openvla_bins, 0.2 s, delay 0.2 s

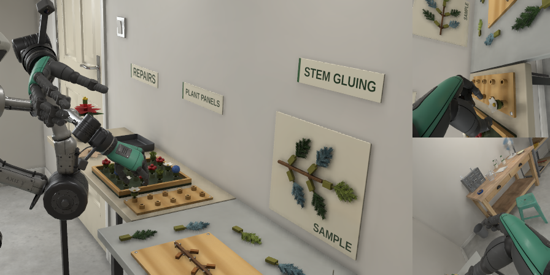R -216 -71 886, 87 45 -19, -37 35 -86, 96, tips 15 -12 123, 21 106 124, 4 106 125, -13 107 122, -28 104 102. L -205 128 1466, 10 67 74, -97 -10 22, 25, tips 15 -19 124, 15 -74 125, 6 -44 74, -10 -40 66, -22 -39 60. Base. Camera 1414, 3 -96 -28

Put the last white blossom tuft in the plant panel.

128 128 128 128 128 128 255 128 128 128 128 128 128 128 128 128 128 128 128 128 128 128 128 134 130 128 128 128 68 128 128 128 128 128 128 128 128 128 128 128 128 128 128 128 128 128 128
